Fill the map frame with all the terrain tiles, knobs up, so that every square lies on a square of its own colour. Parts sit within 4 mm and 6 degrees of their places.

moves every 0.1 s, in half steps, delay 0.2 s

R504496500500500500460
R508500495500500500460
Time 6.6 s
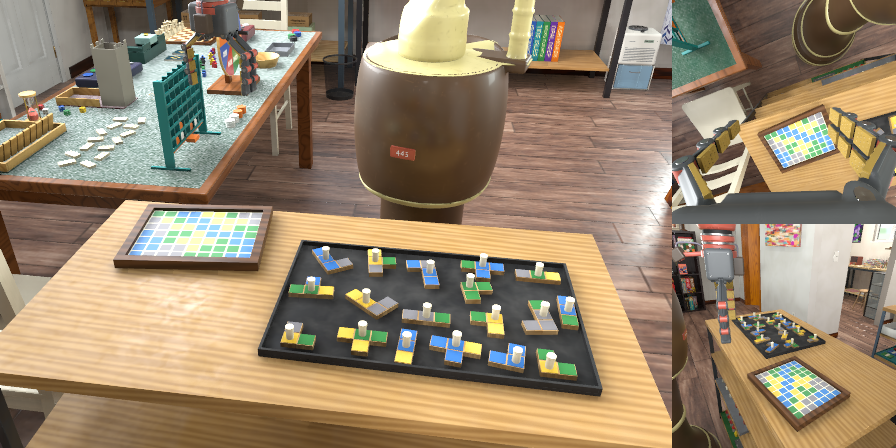C530 R440603571501600500590500457132e507456595

R515508483500500500460
R531520462
R547530442
R560538429
R564542423498498502500
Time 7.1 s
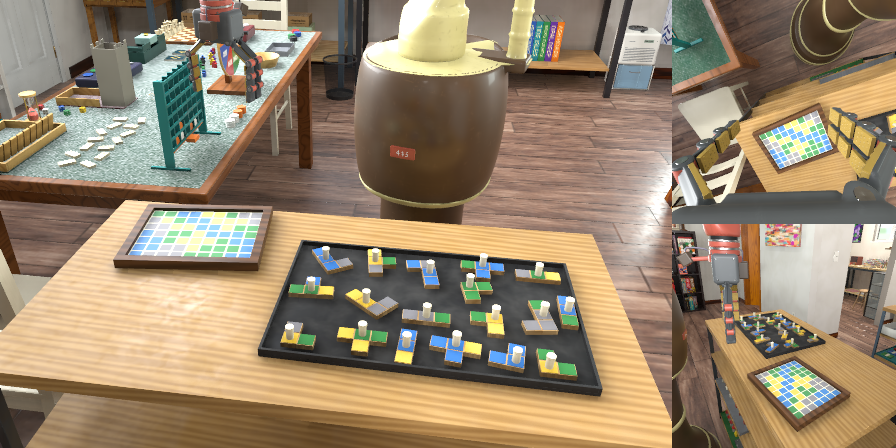C530 R446607563501600501590500457132e507457590

R564544423498498502460
R562542423498498500460
R562544421498498498460
R562544421496498500460
R564544421496498500460
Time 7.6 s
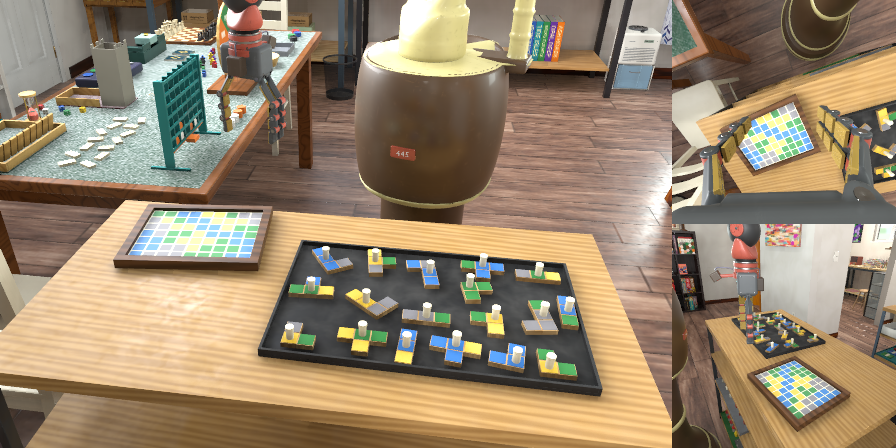C530 R462620542500600502591501458095e509462576

R564542421498500500460
R565542419498500500460
R565542419496498500460
R562544421496498500468
R562544423
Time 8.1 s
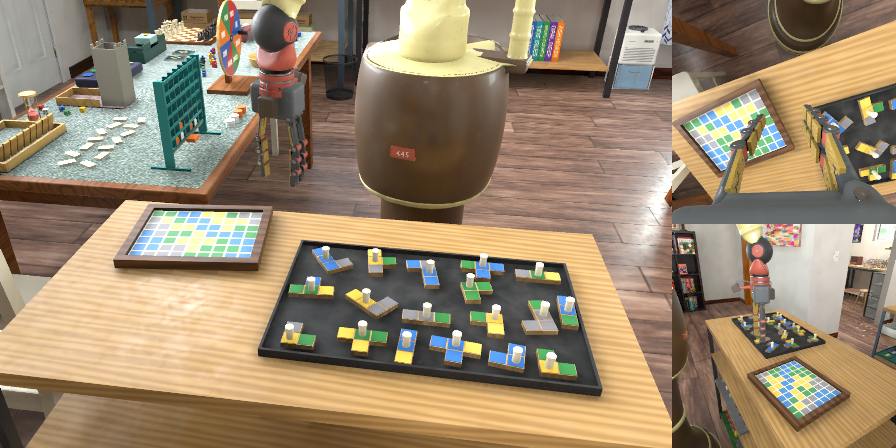C530 R479632521499600501591501459051e513470559

R560542423
R558540424
R551534436
R540526449
R525516466
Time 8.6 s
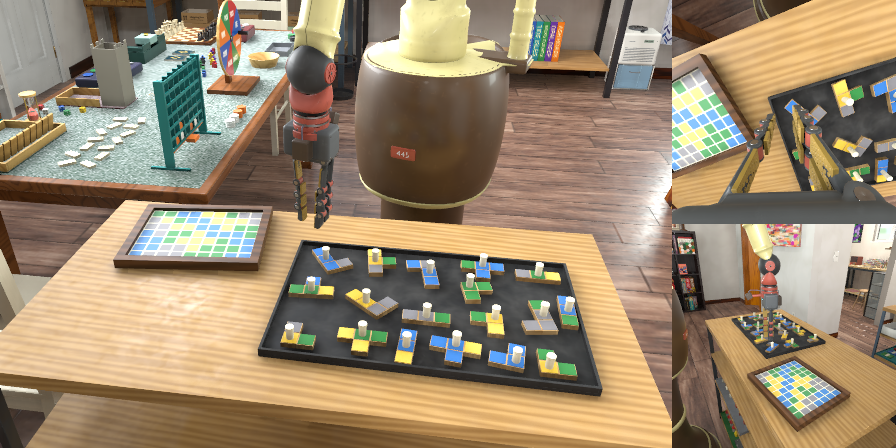C530 R495644501499600501591501459028e519481543

R513506483
R504500494
hold
R500498502
R500498502500498500500
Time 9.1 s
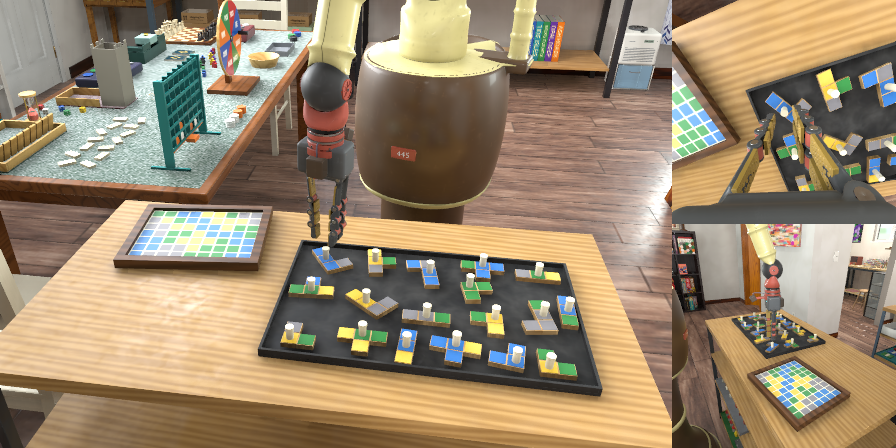C530 R499647496500600500591501459028e521484539

hold
hold
R498500504500498500500
R498504504498492498500
R498518504498492498500
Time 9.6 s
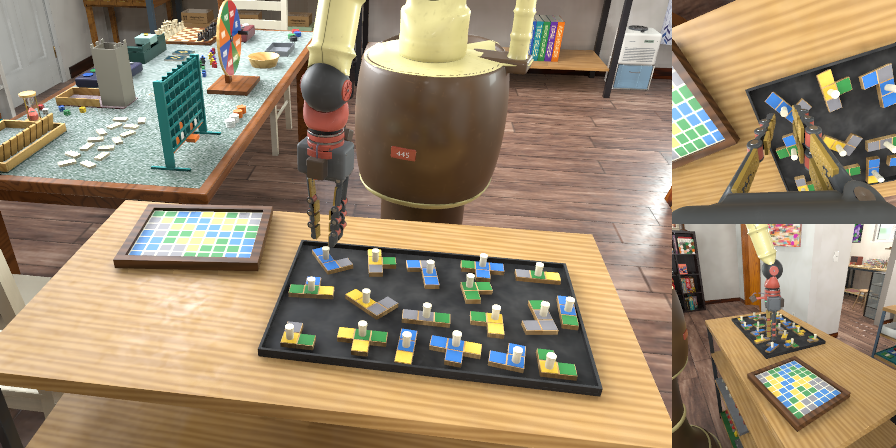C530 R498647496499600500592501460028e521484539

R498532504
R500536504
R500528502
R500516502
hold
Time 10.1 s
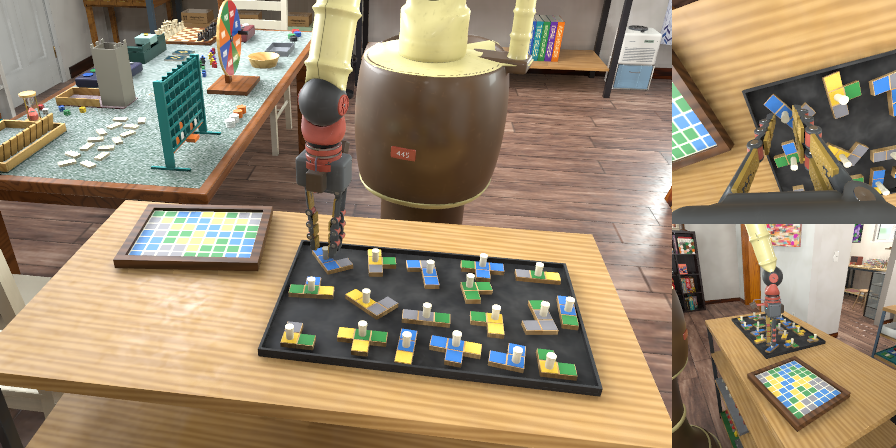C530 R498655496501600500593499464028e519490536

hold
R500496502500500500472
hold
hold
R500496502
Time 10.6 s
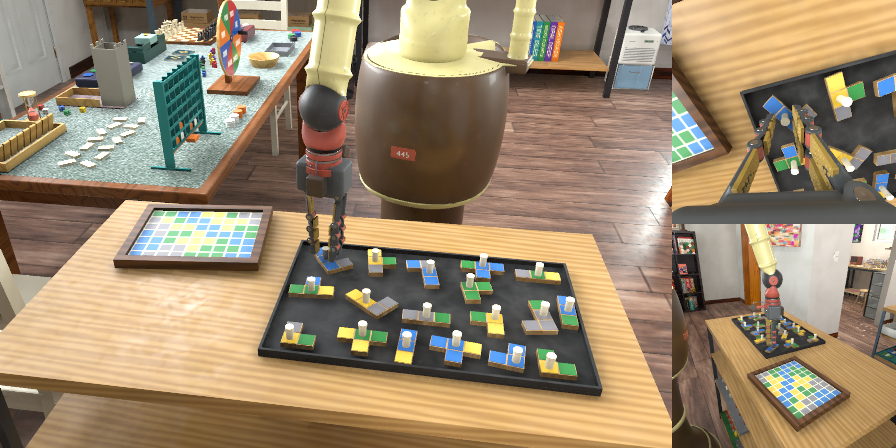C530 R498656496501600500593500464028e518491536

hold
hold
hold
hold
hold
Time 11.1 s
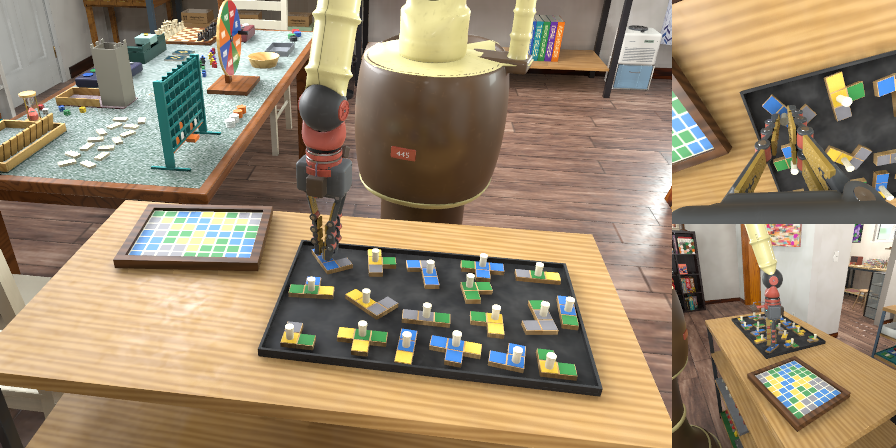C530 R498656496500600500593500464012e518491536

hold
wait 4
R500494504
hold
hold
hold
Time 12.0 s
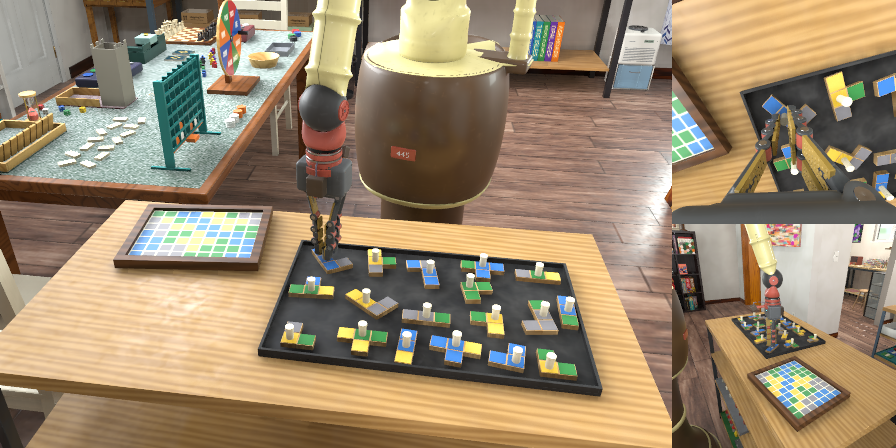C530 R498655496500600500593500464011e518490536

R500494502
R500480502
R500460502
R500440504
R496430506
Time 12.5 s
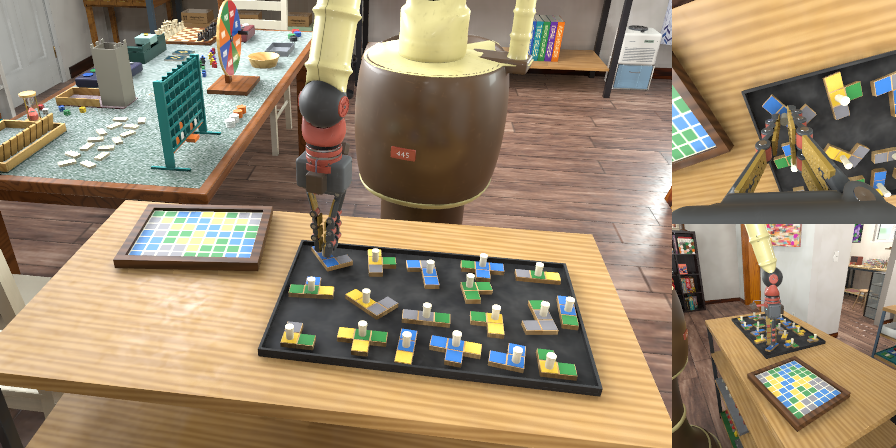C530 R498652496500600500593500464011e519487538

R475438506500504500500
R451456506500508500500
R423476510502512500500
R401492514502514500500
R390498515500514500500
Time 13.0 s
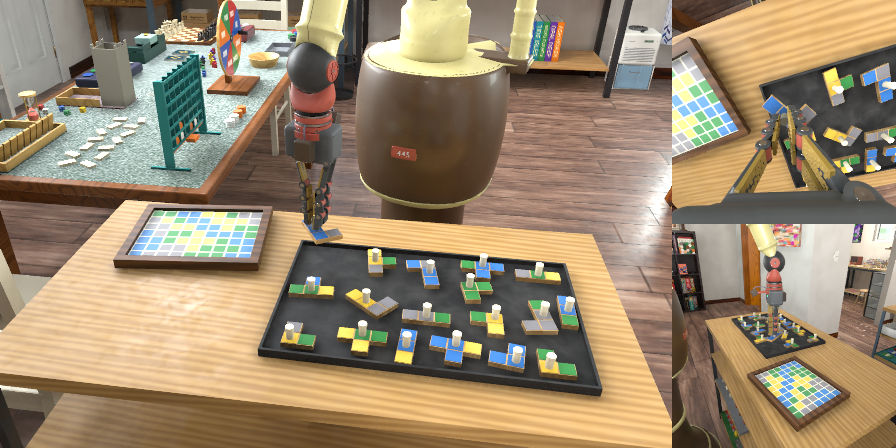C530 R489639497500600500591500459011e517479545

R390496515500514500500
R392494518500516502500
R392496518500516502500
R393496514500514502500
R395496514500514502500
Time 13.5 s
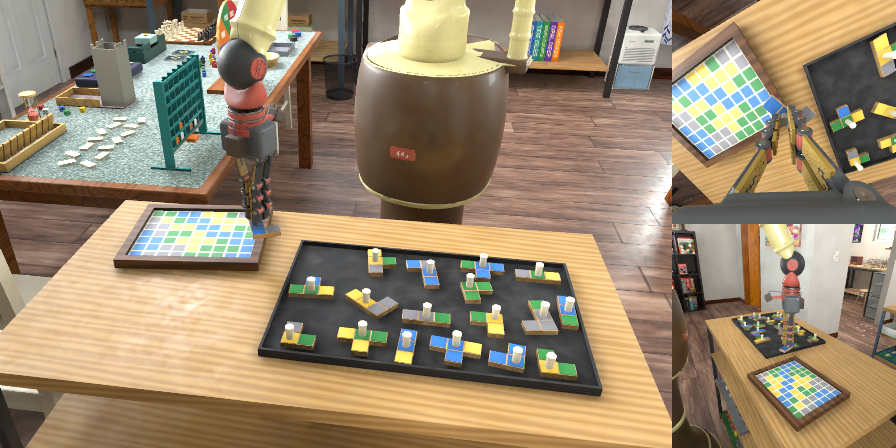C530 R459639501501600500584499447011e501485549

R393496514500516502500
R393496514500516502500
R395498514500514502500
R397502514500514502500
R399506514500516504500
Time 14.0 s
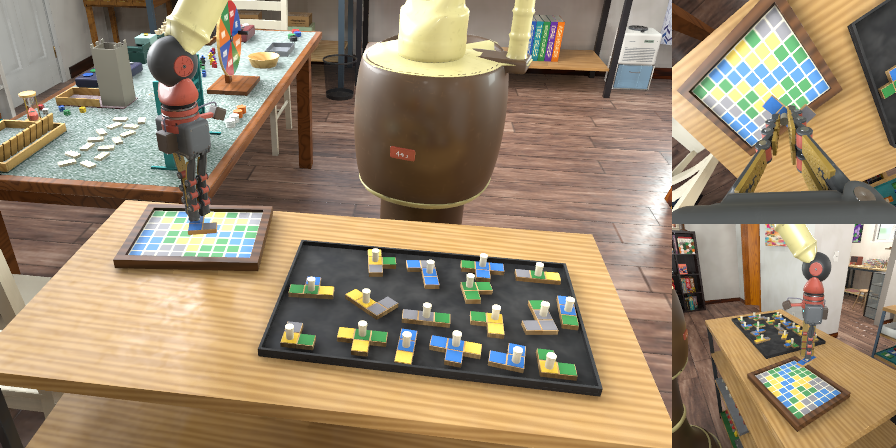C530 R430639504502600500576499436011e487495553

R405510514500514504500
R423510510500512502500
R443508508500508502500
R467504505500504502500
R484498503498502502500
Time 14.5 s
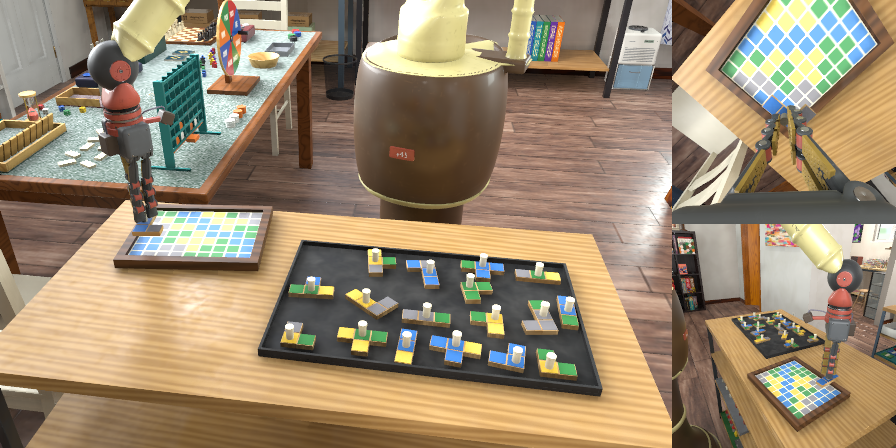C530 R407642507502600500568499427011e475509555

R498496502
R502496502500500502500
hold
hold
hold
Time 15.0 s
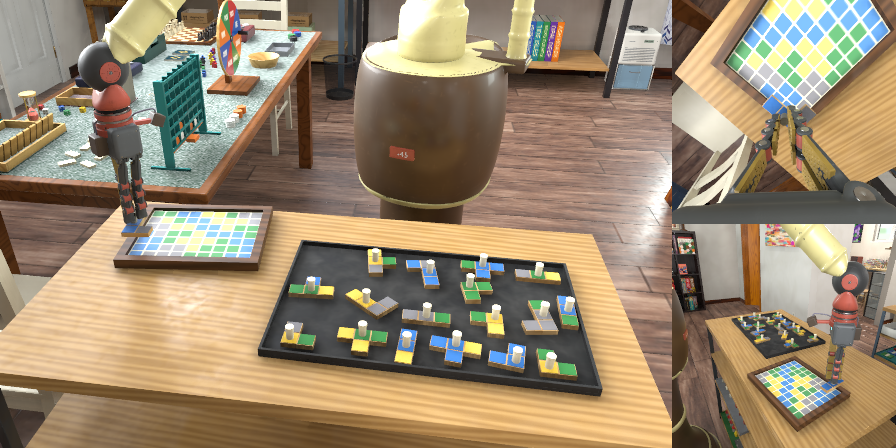C530 R404643507500600500568500426011e474510556

hold
R504496500
R506494500
hold
hold
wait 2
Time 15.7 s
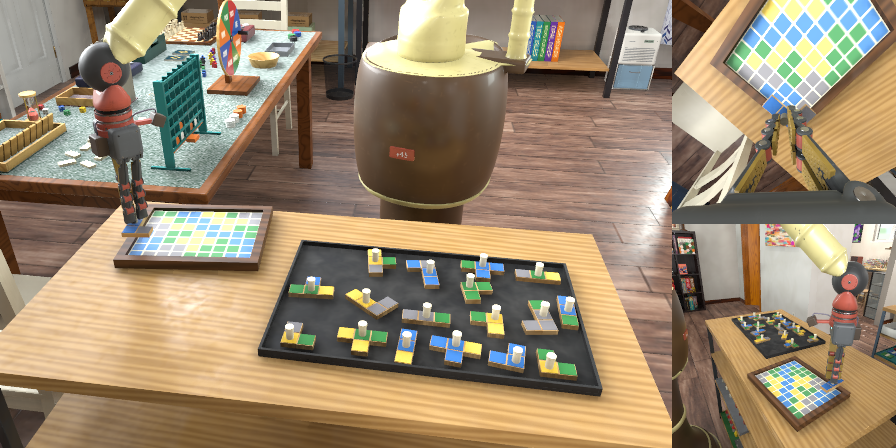C530 R405643507500600500568500427011e475510556

R506514498
R508528497
R508532499
R502518498
R504508502
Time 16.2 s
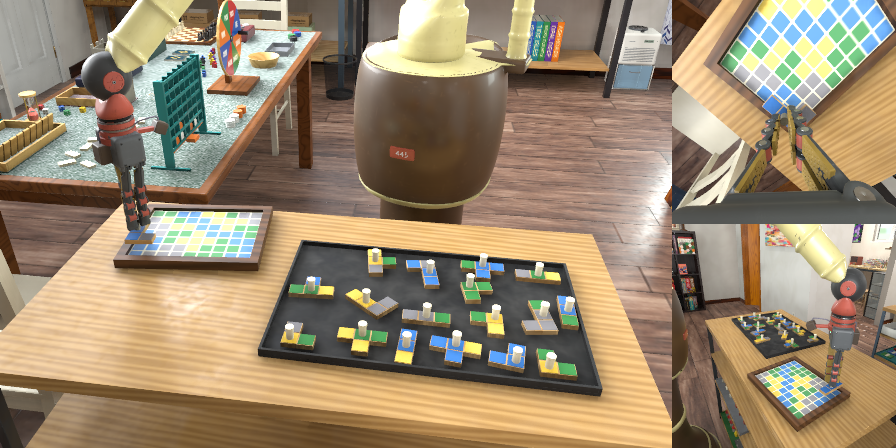C530 R405648506501600500568500426011e474514555

R504500502
hold
hold
R502506500
R502514500
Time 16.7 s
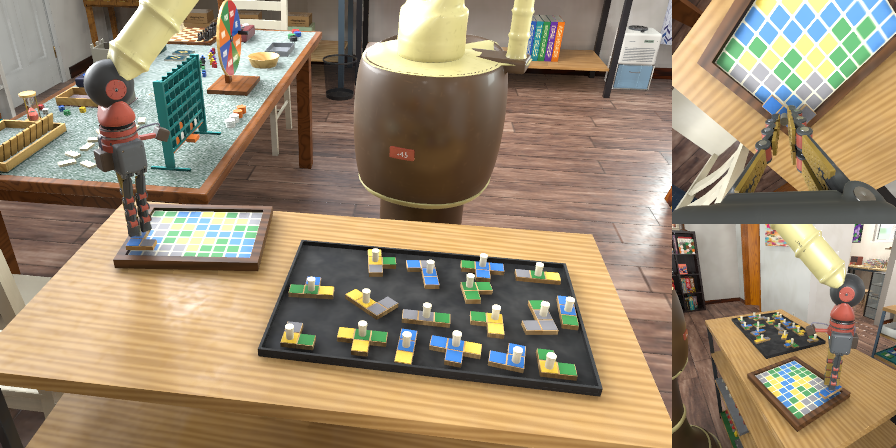C530 R405650506501600500568499426011e474515555

R502516500
R500508498
R500504500
R502502500
hold
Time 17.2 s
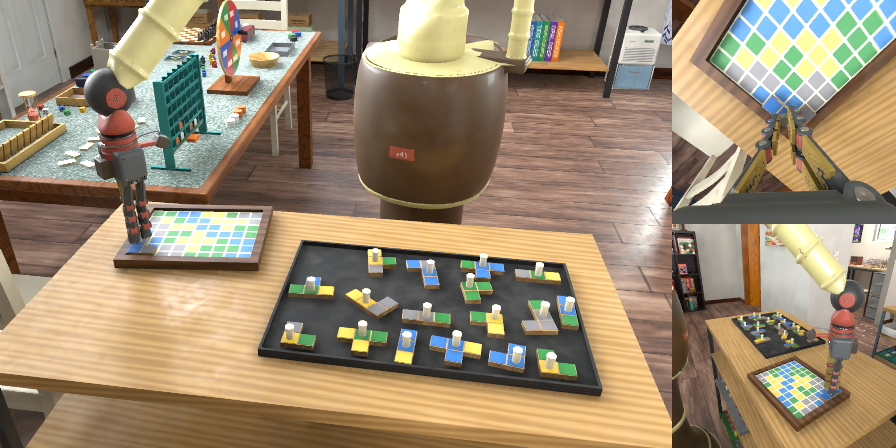C530 R405654506501600500568499426011e473518554

hold
R502496502500500500513
hold
hold
hold
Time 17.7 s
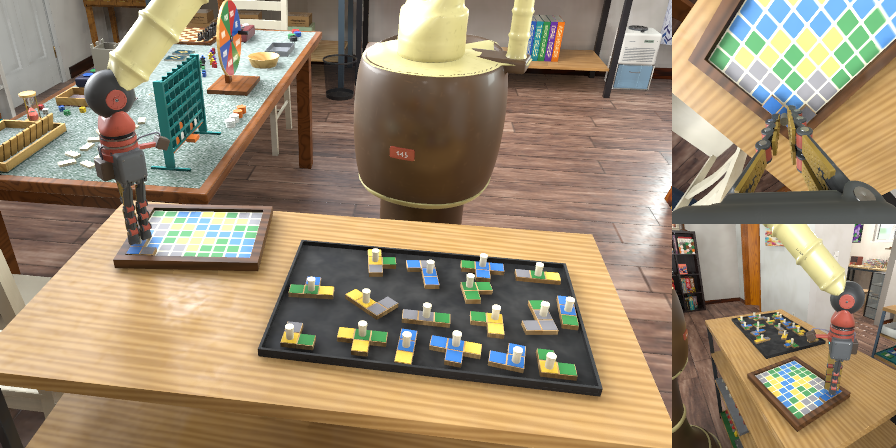C530 R405654506501600500568499427011e473518554

R504496500
hold
R504494500
R502484502
R504474502
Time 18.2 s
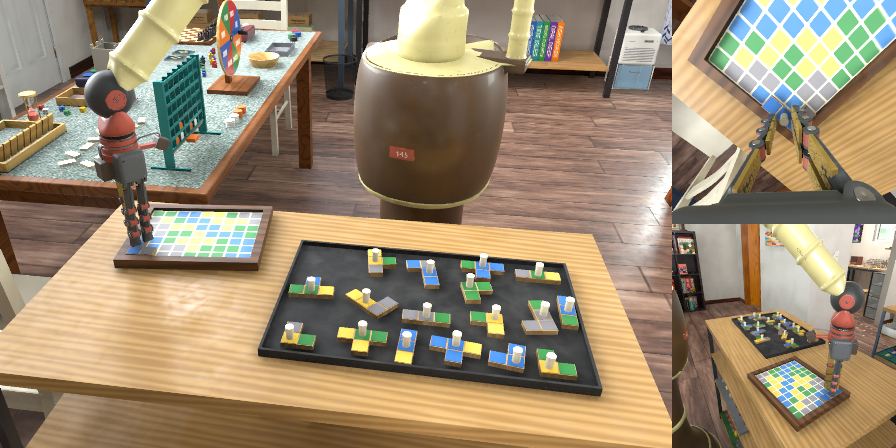C530 R405654506501600500568500426024e473518554

R510460501
R522456498500500500504
R549462494500496500500
R575474490500492498500
R595486486502492498500
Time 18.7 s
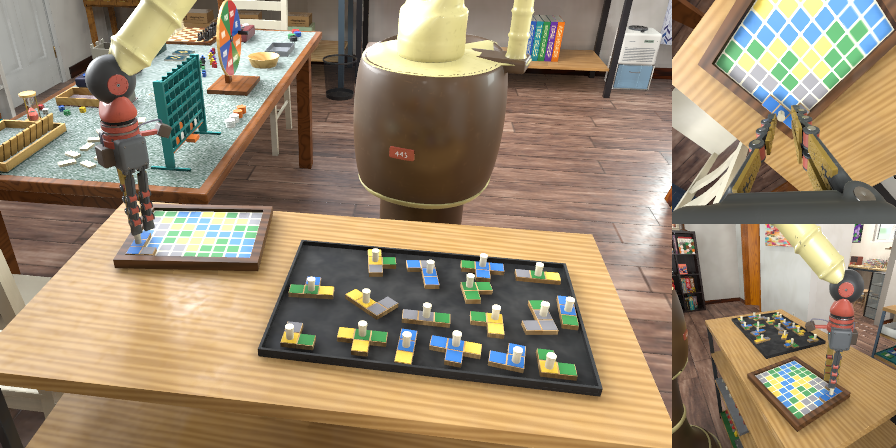C530 R409646505500600499569499427024e477509554

R604492484502492500500
R610498485500490500500
R610496485500490498500
R608496484500492498500
R608496484500492498500
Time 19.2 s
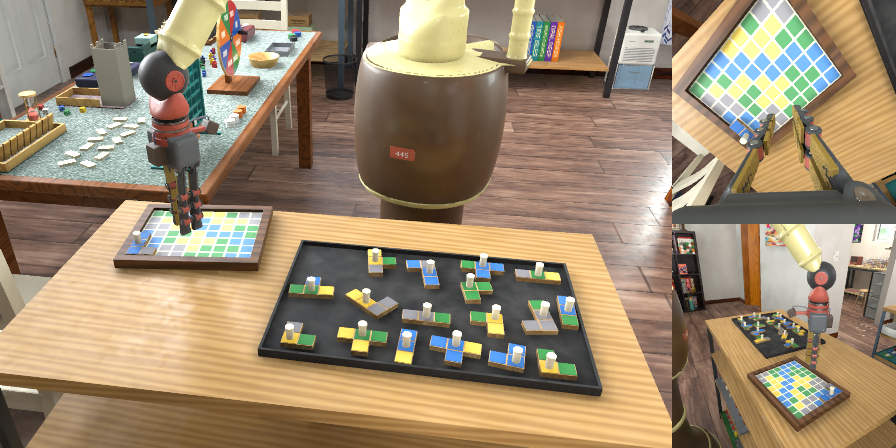C530 R436644501500600500575500433028e489497550

R610498485500490498500
R610496485500490498500
R610496485500492498500
R608496484500492500500
R610496485500490500500
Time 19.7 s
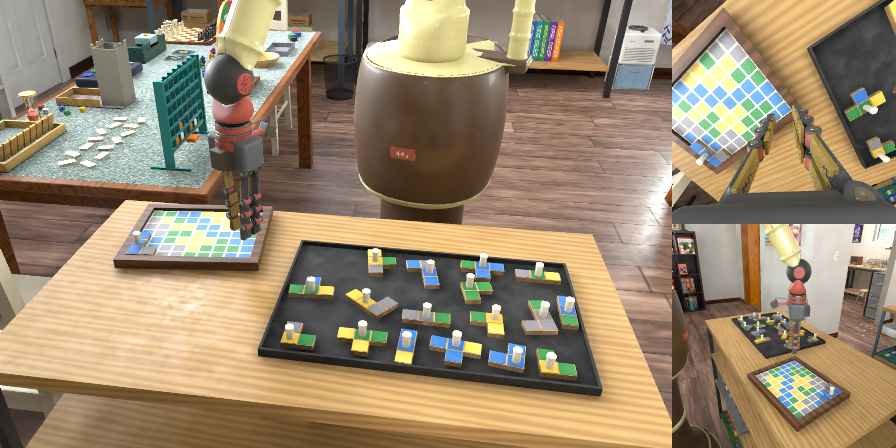C530 R465644497500600500580500440028e504489545

R608496484498490498500
R608496484498490498500
R608498484500492498500
R608498484500492498500
R606498484500490498500
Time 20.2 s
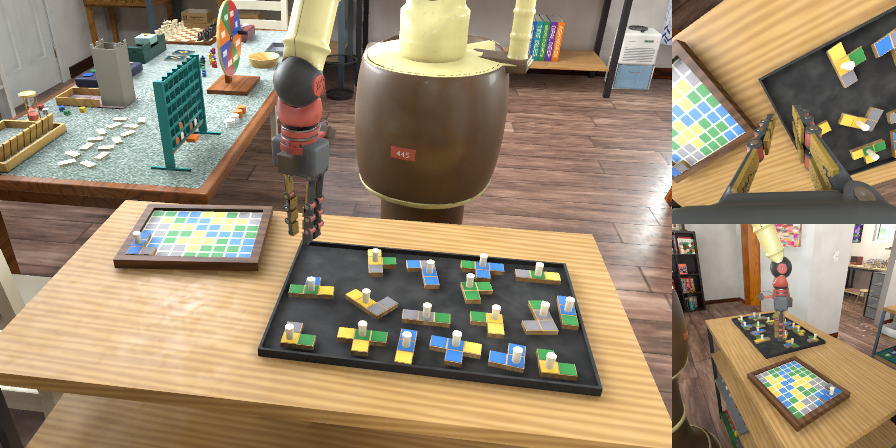C530 R491644493500600500584500446028e516485541

R605496486500490498500
R605496486500492498500
R607500486498492498500
R606504484498490498500
R601508486500490498500
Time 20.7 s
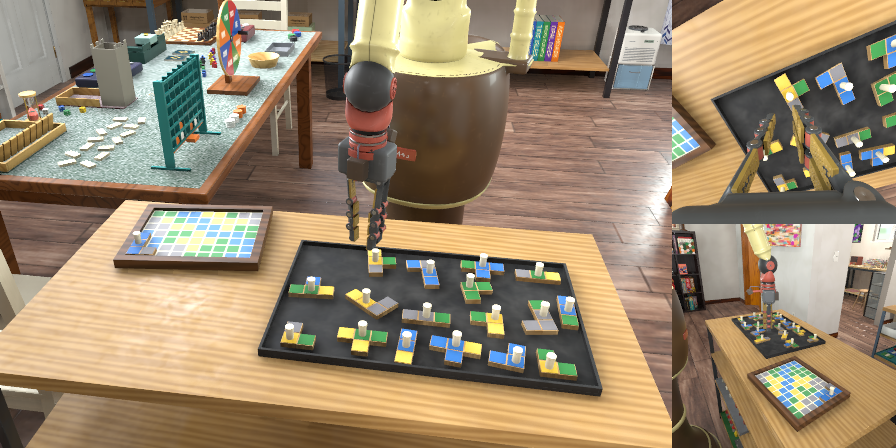C530 R522644488500600500589501454028e536482536

R593514487500492498500
R577514490500494498500
R557510492498494498500
R534506497
R518502499
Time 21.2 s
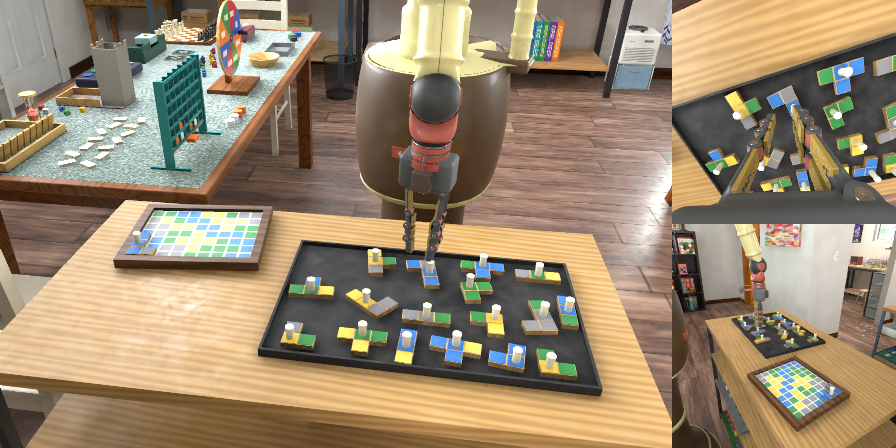C530 R545648485499600501592501460028e550484532

R506500502500500498500
hold
R500496502
hold
R500496502
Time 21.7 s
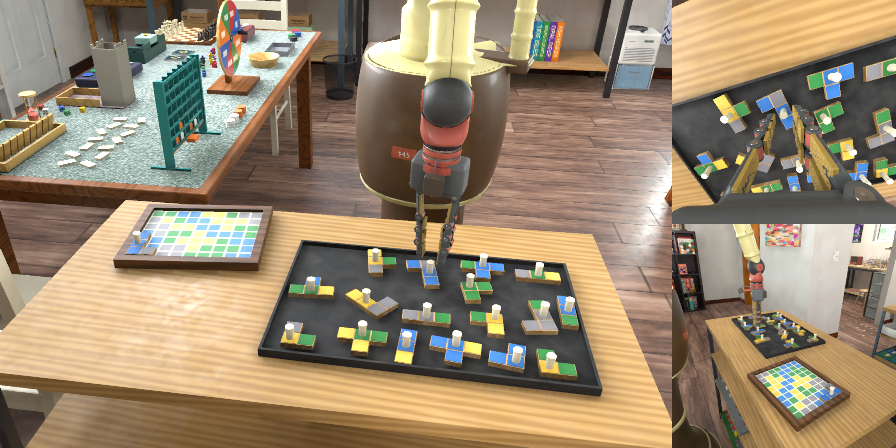C530 R548649484500600500592500461028e552485531

hold
R498498504
R496498504
R496498504
hold
hold
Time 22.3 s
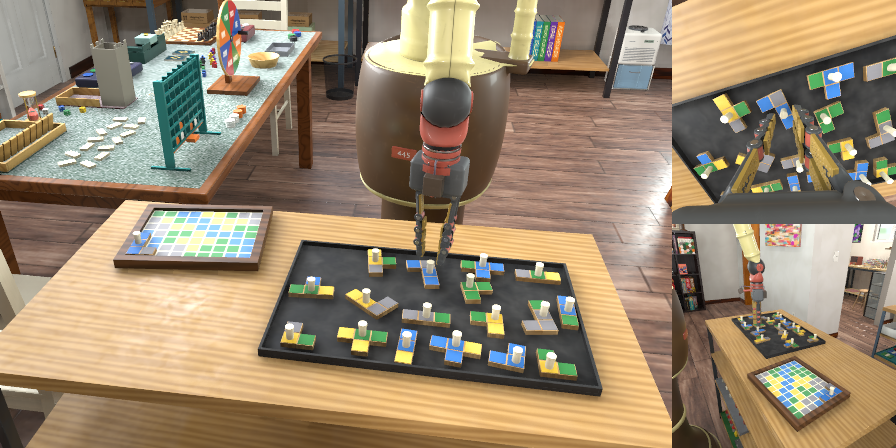C530 R547649484500600500592500461028e551485531

R500512504
R500526504
R500530504
R498522502
R498510504
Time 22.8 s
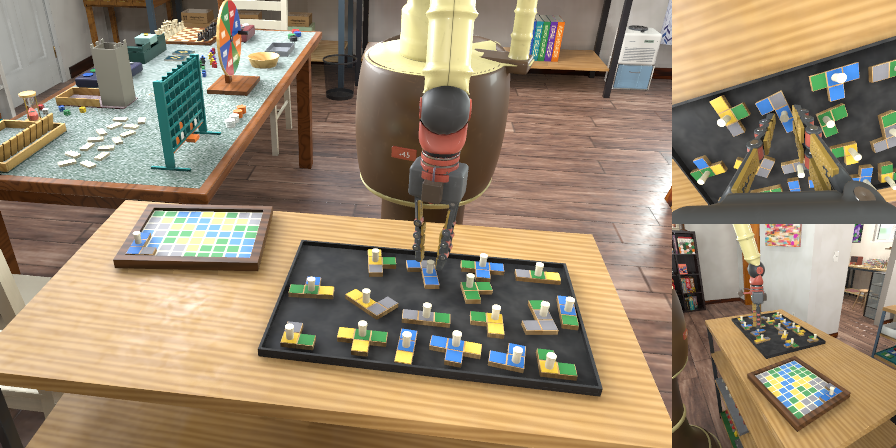C530 R547654485500600501592500461028e551489528

hold
hold
R500496502500500500472
hold
hold
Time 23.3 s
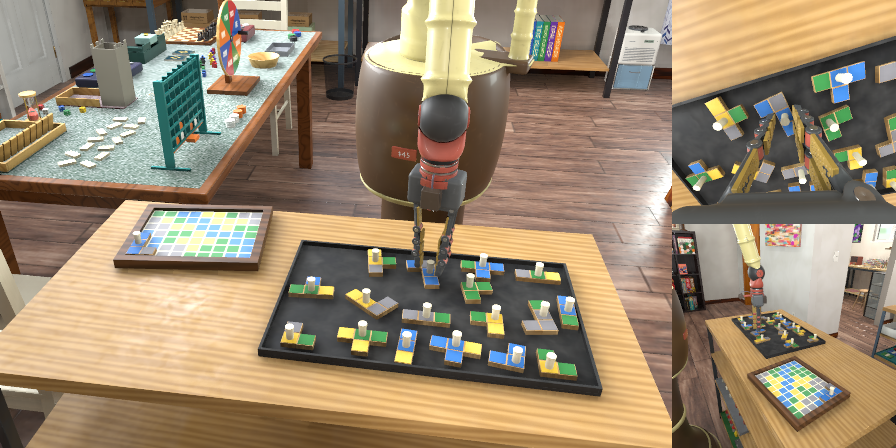C530 R547656485500600500592500461028e551490528

hold
hold
hold
hold
hold
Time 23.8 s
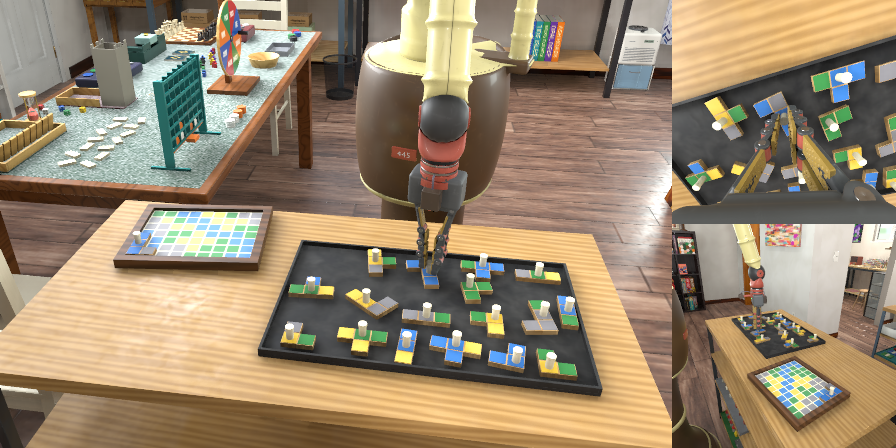C530 R547656485500600501592500461012e551490528

hold
hold
hold
hold
R500480504
R500462504
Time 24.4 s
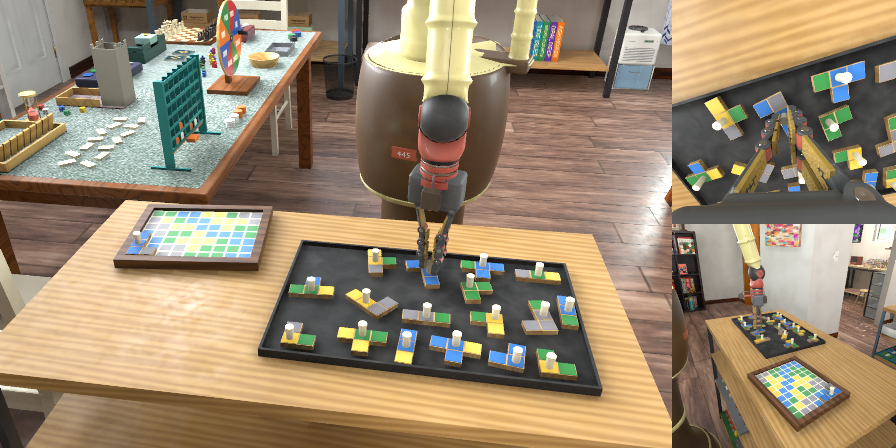C530 R547656485500600501592500461011e551490528

R498440502
R494432506
R475440508
R453460512
R424478516
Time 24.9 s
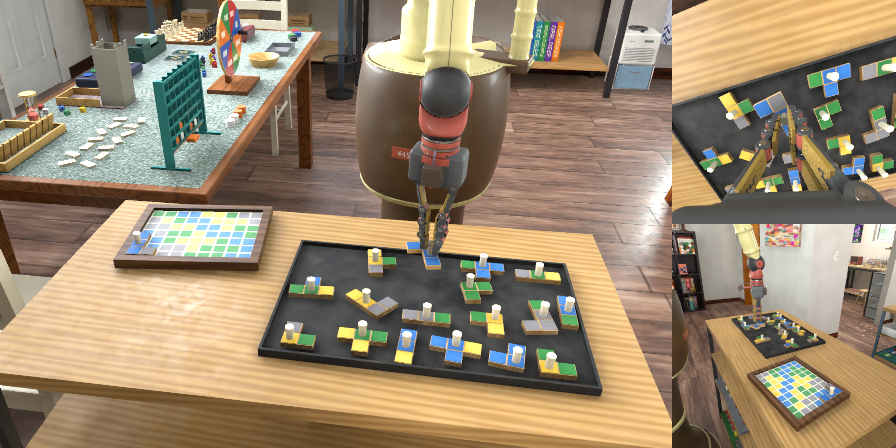C530 R545642485500600500592500461011e550480535

R404490520500502500500
R396496526
R396496526
R396496526
R396496526500502502500
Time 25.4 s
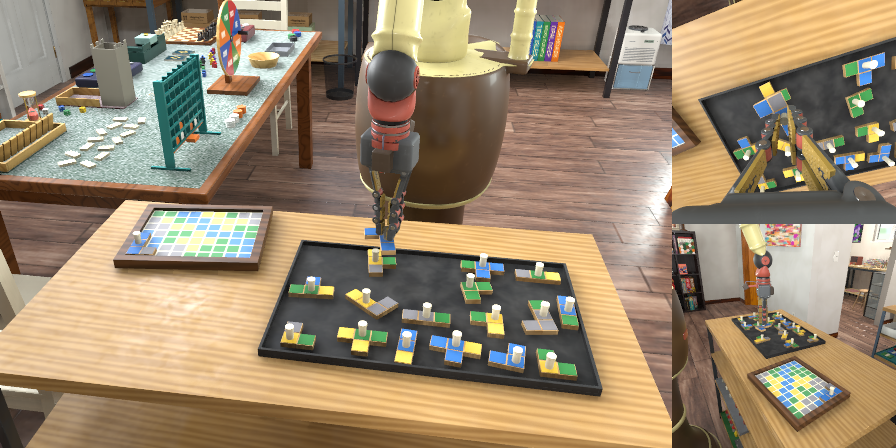C530 R521640490502600500592499460011e536478539

R396498524
R394498524
R394498526
R394496526502502502500
R396498526
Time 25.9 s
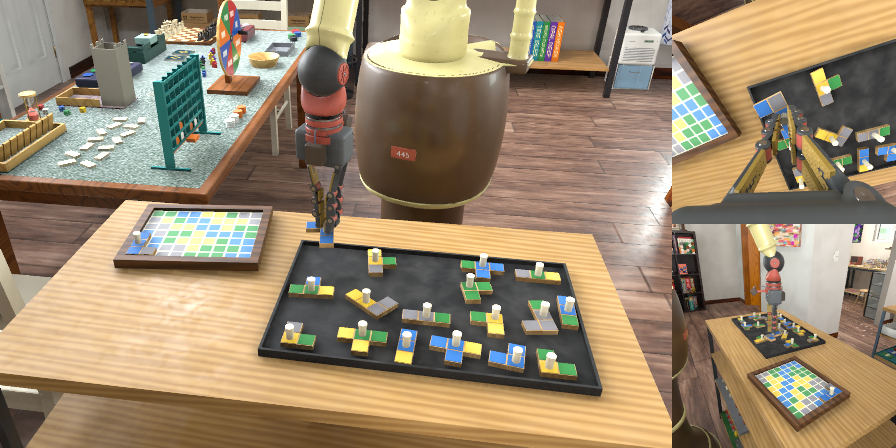C530 R493640496502600500591498459011e519480544

R394496524
R396498524
R396496524500502502500
R396498526
R396496524
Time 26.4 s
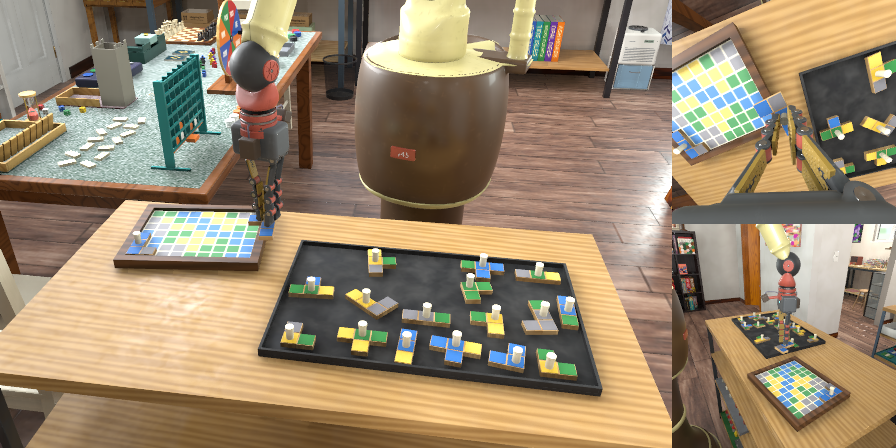C530 R465640502502600500591499458011e504485549

R398496524
R398496524
R398500524500502502500
R400504524
R402506522
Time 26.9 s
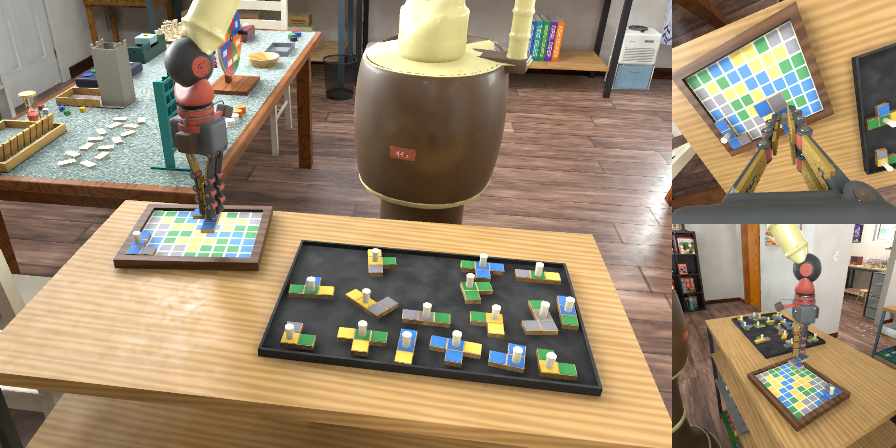C530 R437640508502600500590498457011e490493554

R408510521
R426510516
R447508514500502504500
R467502507
R484500505
